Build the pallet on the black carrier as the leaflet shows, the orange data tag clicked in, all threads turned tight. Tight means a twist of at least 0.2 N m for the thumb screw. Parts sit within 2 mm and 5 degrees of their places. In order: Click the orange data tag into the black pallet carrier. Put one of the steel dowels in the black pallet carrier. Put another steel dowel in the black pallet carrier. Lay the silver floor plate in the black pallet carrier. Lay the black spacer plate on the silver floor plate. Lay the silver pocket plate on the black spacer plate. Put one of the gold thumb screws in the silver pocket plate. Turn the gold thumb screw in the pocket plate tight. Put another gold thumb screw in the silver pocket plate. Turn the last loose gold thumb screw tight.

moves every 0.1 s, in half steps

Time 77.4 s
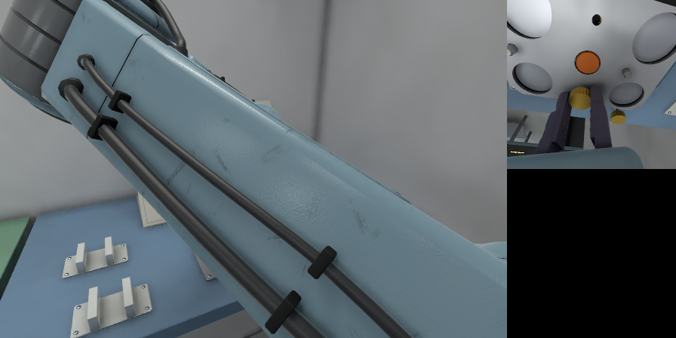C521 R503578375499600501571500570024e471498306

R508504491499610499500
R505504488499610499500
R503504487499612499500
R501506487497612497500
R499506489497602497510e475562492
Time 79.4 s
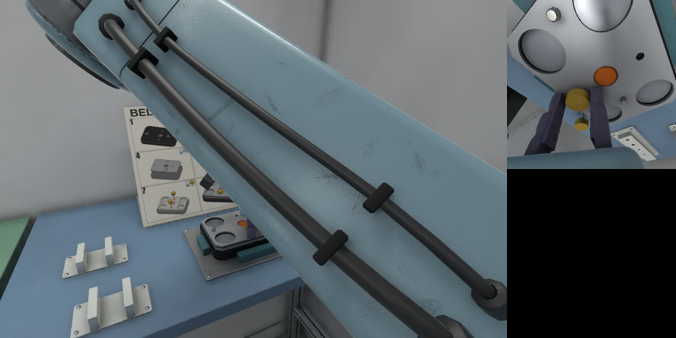C521 R501578377500600500487500599032e477490308

R487500497501390501500
R488500492500390500500e533464505
R488498489500392500500e531468504
R489498488500392500500e537466503
R495498488500390500500e543466506
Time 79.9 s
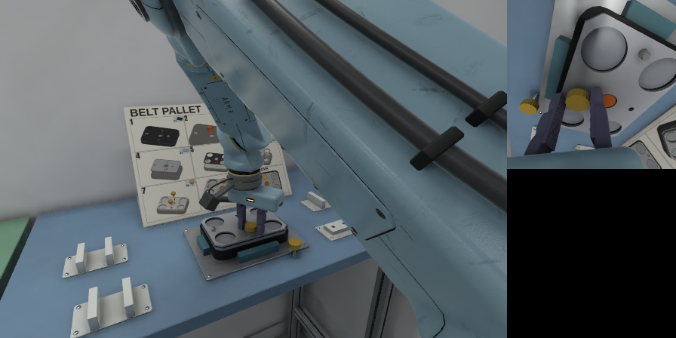C521 R498578374500600500407500538032e487480309

R498500487500390500500e544468507
R499500486499392501500e544470507
R502498486499392501500e546472508
R505498486501392501500e546474508
R508500488501392501500
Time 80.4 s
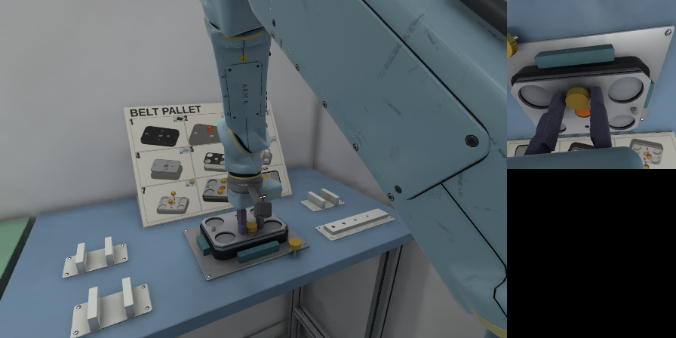C521 R498578371500600500416500446032e500471311

R511500491500392500500
R514500496500390500500
R514498499501396501468
R510500501501438501500
hold
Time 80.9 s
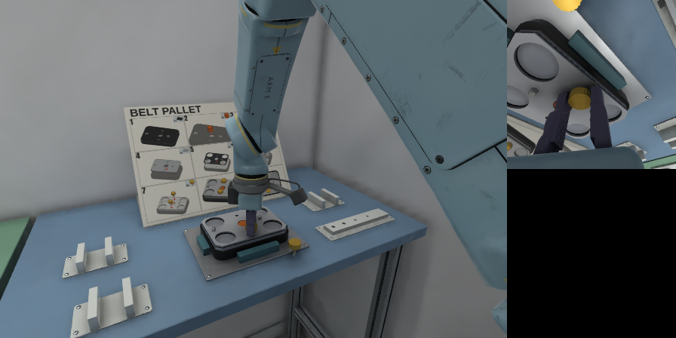C521 R501578370500600501491501400025e512468315

R499500499500498500500
R499500499
hold
hold
hold
R493500502499548499500
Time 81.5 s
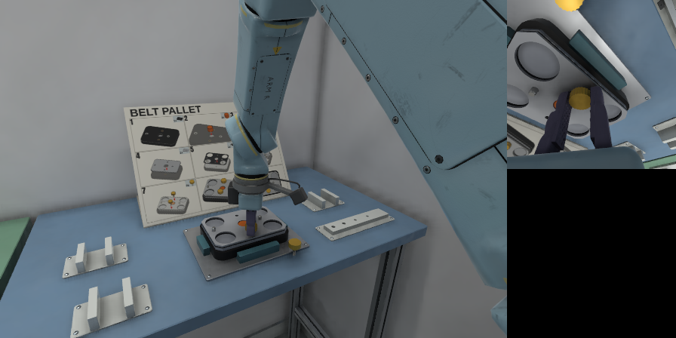C521 R501578370500600501492501400024e513468315

R489500504499596499500e452512487
R489500506500610500500e447516485
R491500508500610500500e448518486
R492502509500612500500e451522489
R494502510499612499500e451524489
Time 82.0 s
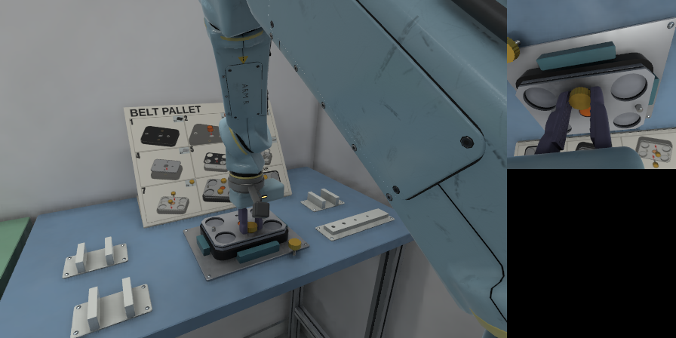C521 R499578372500600501407500462024e500472312

R498502511499612499500e450528490
R499502513500610500500e451530492
R502502513499610499500e454534492
R504502511499610499500e456536493
R506502508499610499500e456536493
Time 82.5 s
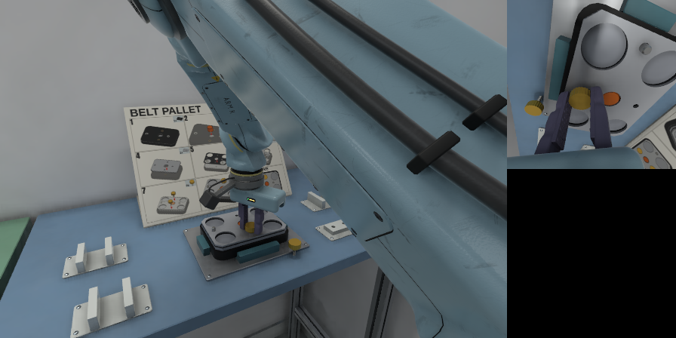C521 R499578375499600500422499562024e487480309

R509502508499610499500e456540493
R510504506499610499500
R511504502500612497500
R513504501497610497500
R513504498499610499500
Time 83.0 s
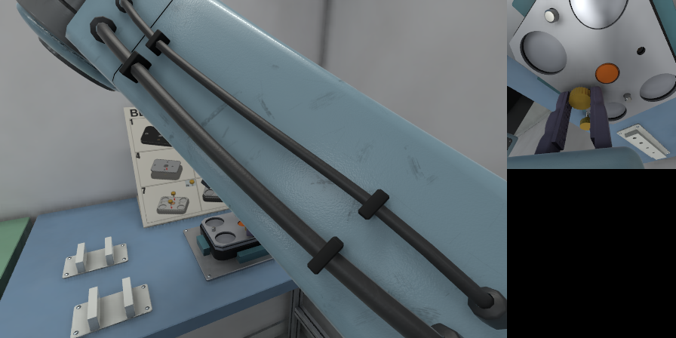C521 R502578376499600500516500599024e476490307

R512504495499610499500
R511504494499610499500e464552492
R509504492499610499500e463558491
R508504488499610499500e467558492
R505504488499610499500
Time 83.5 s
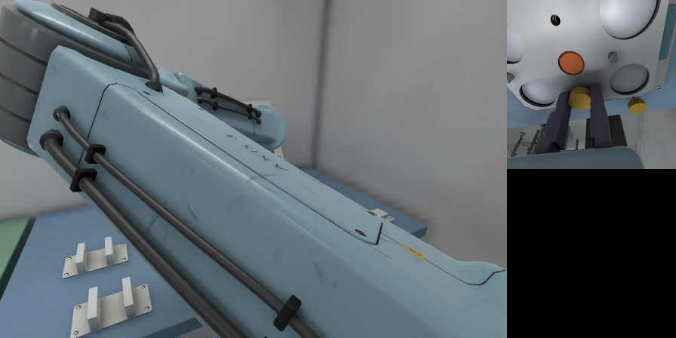C521 R504578374499600501594500535024e467504305

R503504487497610497500
R501506487497612497500
R499506489499602499500
R499506492500564497500
hold
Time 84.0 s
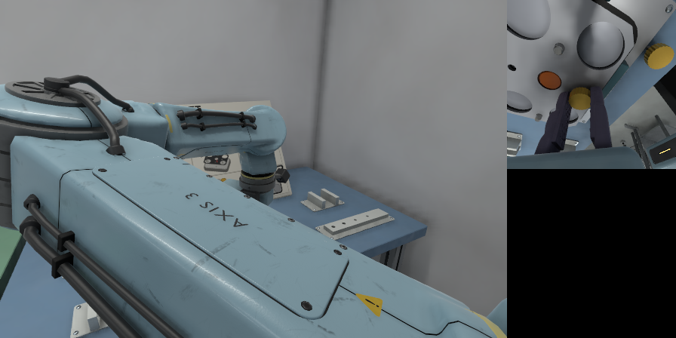C521 R504578371500600501590501456023e461517302

R501504499
hold
R501504499497508500500
R497504497499544499500
R494504498499574499500
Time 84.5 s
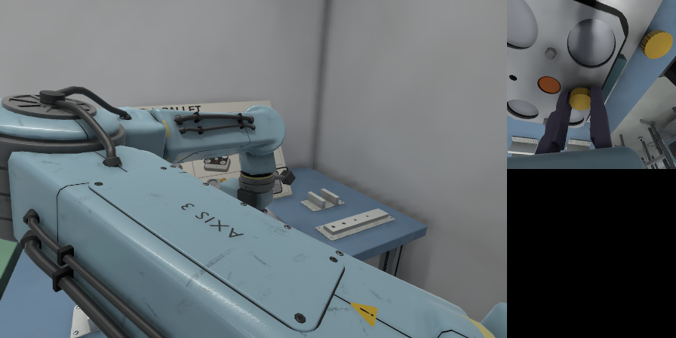C521 R504578371500600501578500437023e460519302

R494504498499556499500
R496504499500522500500
hold
hold
R497504497500518500500
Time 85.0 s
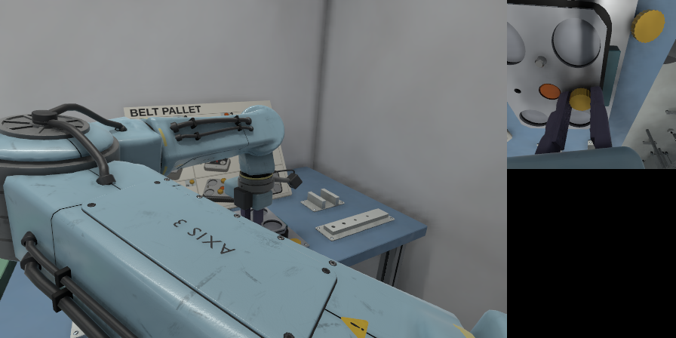C521 R503578371500600501565500424023e459523302

R498504496500530500510e494524498
R500504497499522499508
hold
hold
R500502500499494501500
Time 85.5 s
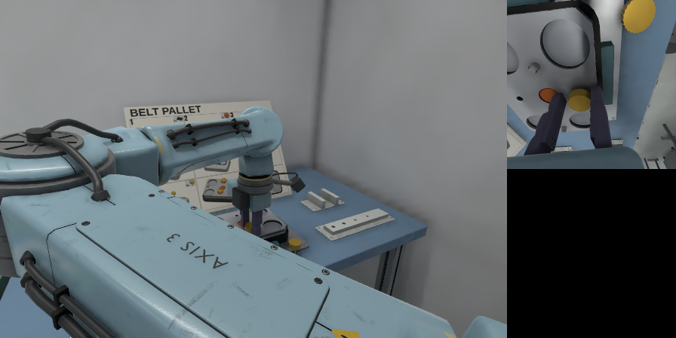C521 R503578370500600500555500416032e458526301

R506502500499466501500
R510500501501438501500
R509500502501424501500
R505500507500422500500
R502500510500422500500
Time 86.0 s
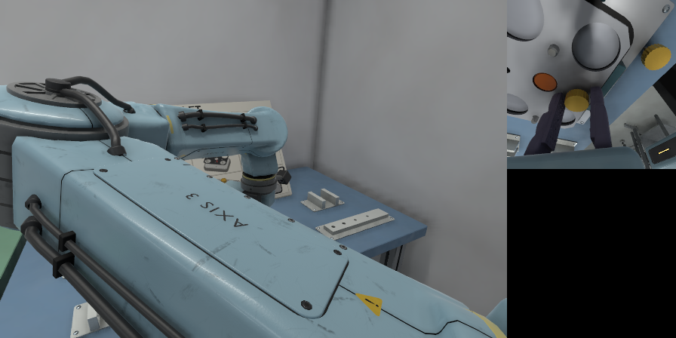C521 R505578371500600500593500464032e461517303

R499500510501426501468e515466508
R498498506499456501500e509482505
R499498501500486500500
R501500501500498500500
hold
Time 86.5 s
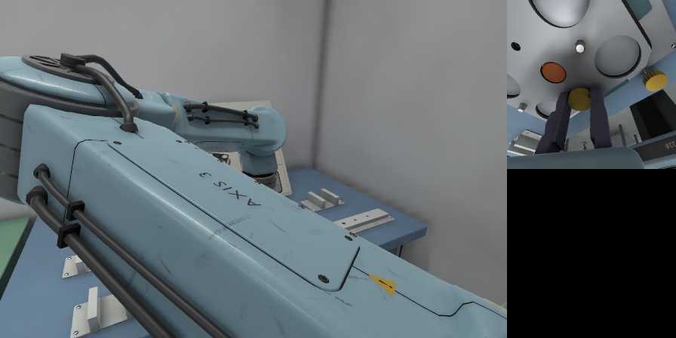C521 R505578372500600500600500491024e463512304

hold
hold
hold
R497500497500528500500
R493500496500554500500
R493500496500562500500
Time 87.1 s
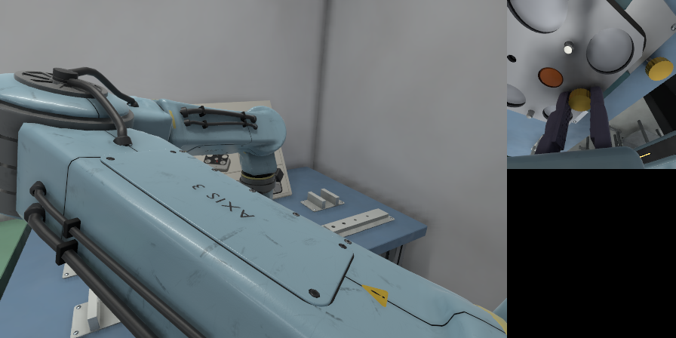C521 R504578372500600500594500467024e462515303

R494500495500562500500
R494500498500540500500
hold
R496500502500504500500
hold
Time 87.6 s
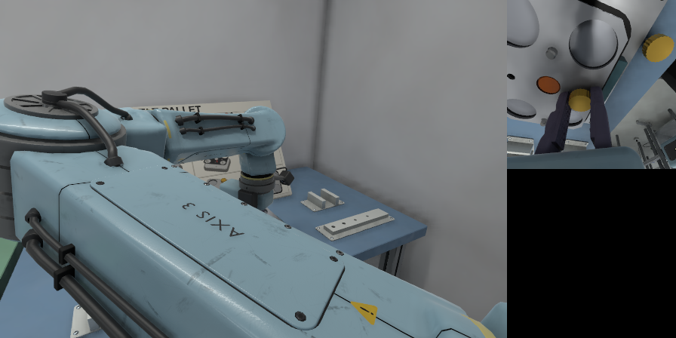C521 R504578371500600500584500446024e460519302

hold
R500500497500500500510
R504500496
hold
hold
R500500500
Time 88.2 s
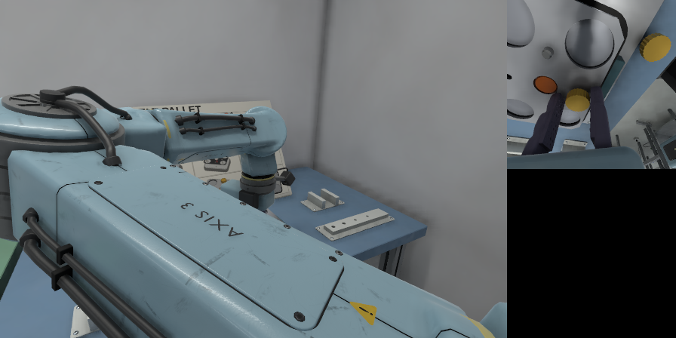C521 R504578371500600500584500446034e460519302

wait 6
R500502500
hold
hold
hold
R503482500500498500500
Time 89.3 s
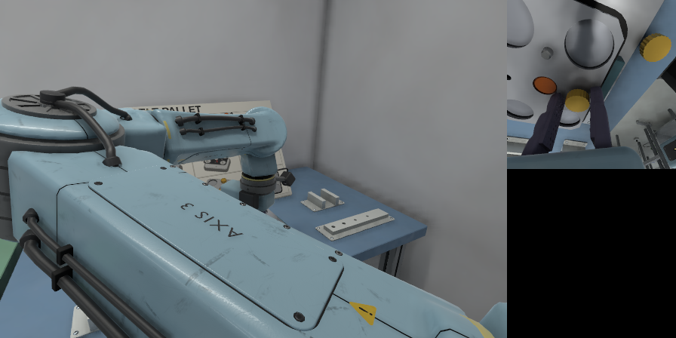C521 R504578371500600500584500446034e460519302

R506468500500492500500
R516472500500474500500
R526484501500456500500
R534490501500446500500
R535494499500440503500
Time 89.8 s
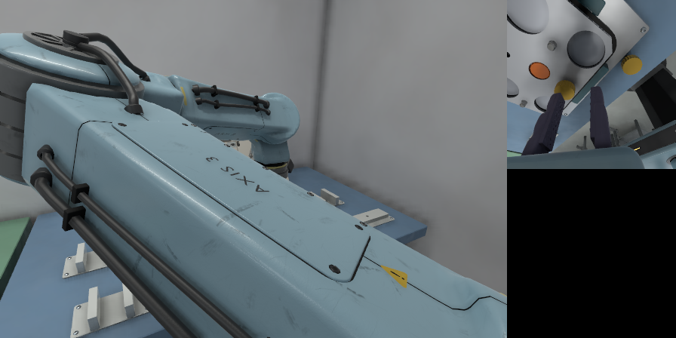C521 R511572371500600500598500479034e464509304

R537498501500436503500e528460517
R537500501500434500500
R537502501500436500500
R537504501500436500500
R538510499500436500500
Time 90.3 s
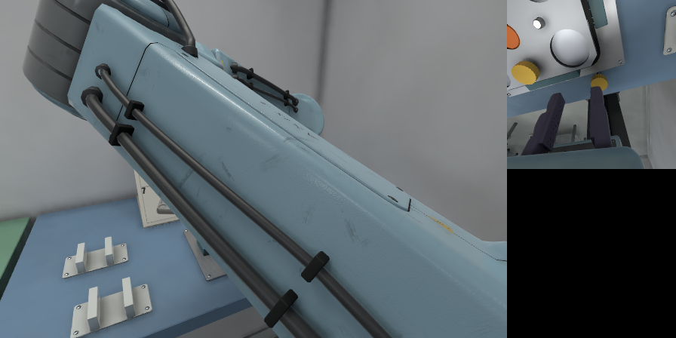C521 R521573371500600500591500540034e473498309

R535516499501440501500
R526520501501456501500
R516522500500472500500
R506514500500486500500
hold
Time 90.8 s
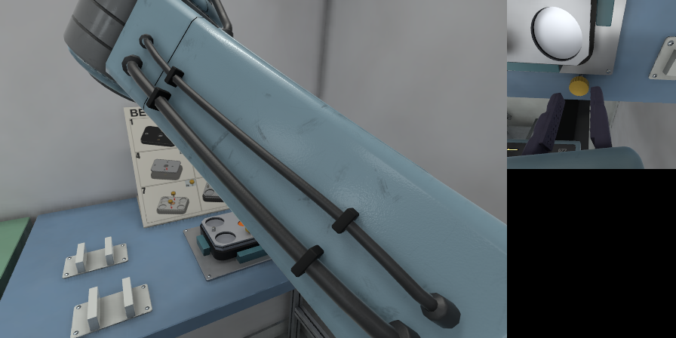C521 R526578371500600501575500566034e479494313

hold
R500500500
R501502499
R501510499
R501518499
R501526499
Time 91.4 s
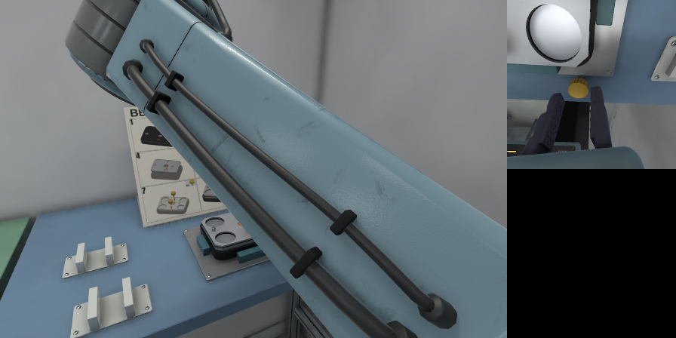C521 R527579370500600501575500566034e479495313

R500528497500500500495
R497520497
R496506496
hold
hold
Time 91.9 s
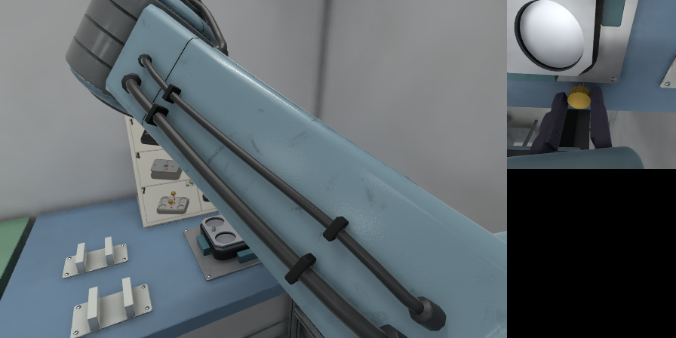C521 R526584369500600501575500566029e478497314

R500500500500500500471
hold
hold
hold
hold
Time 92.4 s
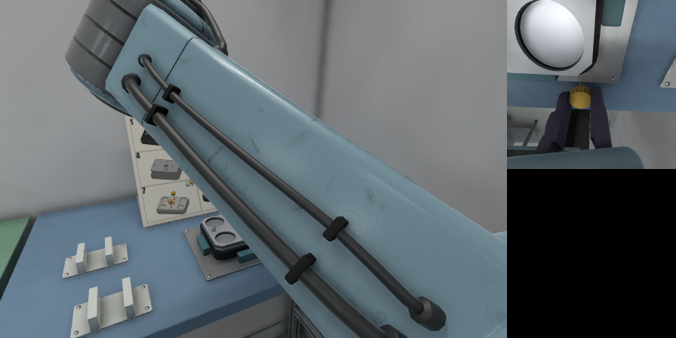C521 R526584369500600501575500566023e478497314

hold
R495478503500496500500e498492493
R486454509500488500500
R467444522500470500500
R448446537500452500500
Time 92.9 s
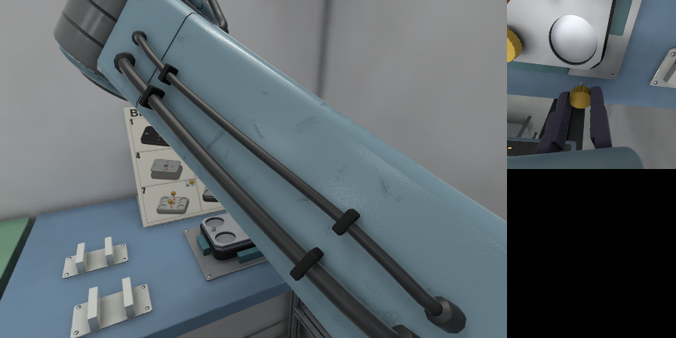C521 R522576372500600501567500575023e478492311

R436458545500442500500
R432470547500438500500
R431480548500438500500
R431486548500438500500
R435496547501442501500
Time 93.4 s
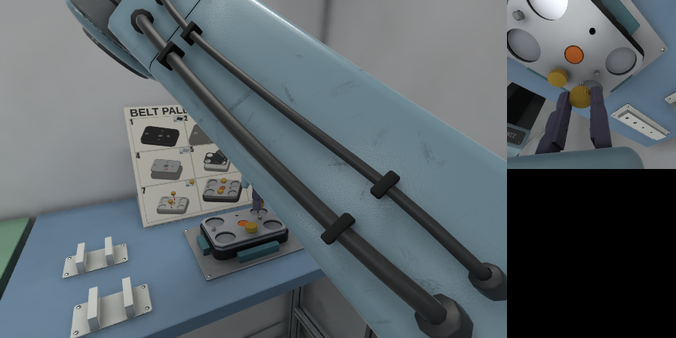C521 R504568385500600500515500599023e482488312

R438504544501444501500
R452514533500456500500
R469518520499472501500
R486512509500488503500
hold
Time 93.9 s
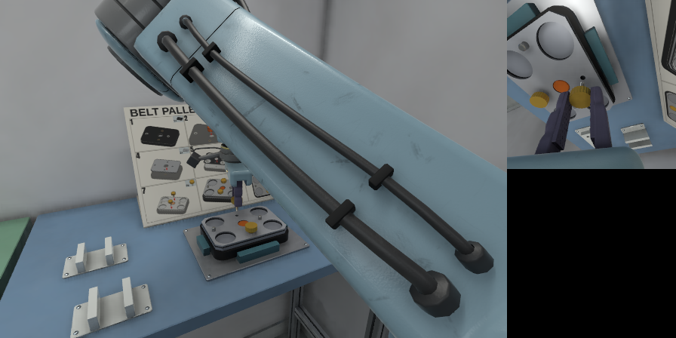C521 R493571393500600500480500598023e483492317

R500500500500500500500
hold
hold
R501506499e491508498
R500514500e490512499
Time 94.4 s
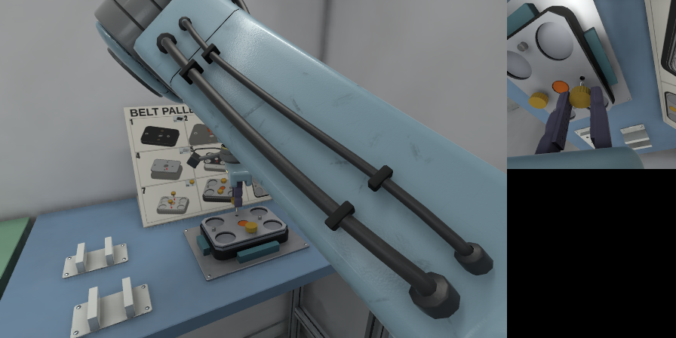C521 R493571393500600500480500598023e483493317

R499518499
R500518500
R500520500
R500518500
R501510499
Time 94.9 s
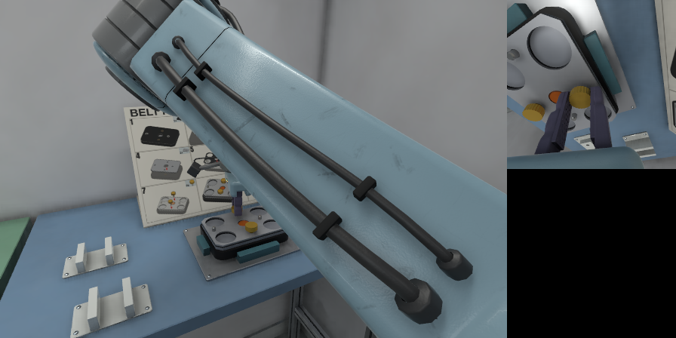C521 R493577393500600500480500598024e482496318

hold
hold
R504504501501544499500
R510504501500588497500
R510504498499602499500
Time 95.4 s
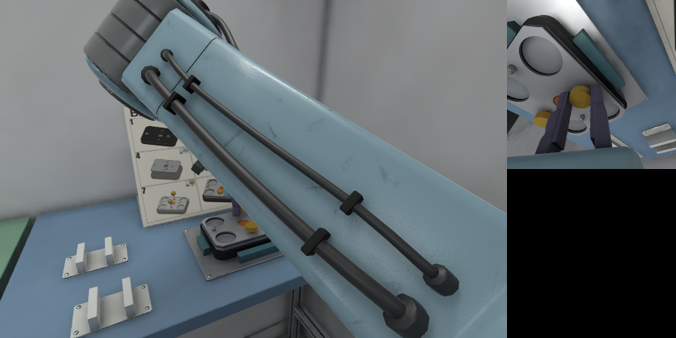C521 R494576393500600500512500599023e479499317

R511504496500604500500
R510504495499604499500e470544489
R508506494499606499500
R507506493500606497500
R505506491500604497500
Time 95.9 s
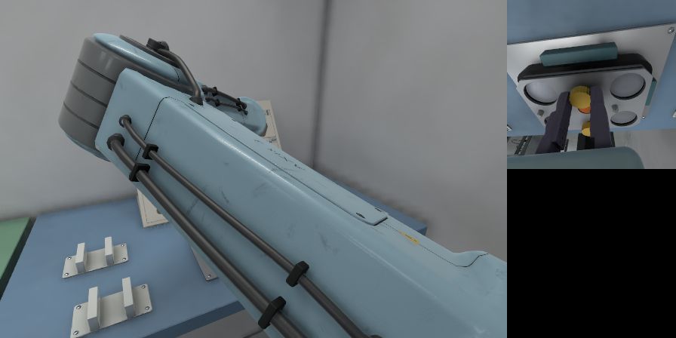C521 R496576391499600500590500545023e472509315

R502506489500604497500
R501506490500606497500
R498506490499606499500
R497506492499596499510e480556493
R497506495500562497508e486540495
